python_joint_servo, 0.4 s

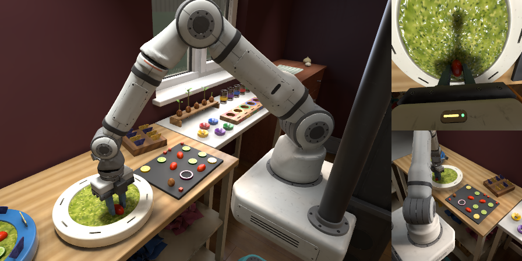R joints -47 46 102 1 33 45, 430 395 852, -1 0 -100, 2 -100 0, 27. Torso joints 545. Base. Camera -101 689 1406, 56 -69 -45, -77 -64 3
arm.servo_j([-0.816, 0.797, 1.780, 0.010, 0.569, 0.792])
arm.gripper.move(0.027)
torso.move(0.545)
base.move(0.000, 0.000, 0.000)

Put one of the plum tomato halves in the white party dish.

arm.gripper.move(0.036)
base.move(0.000, 0.000, -0.001)
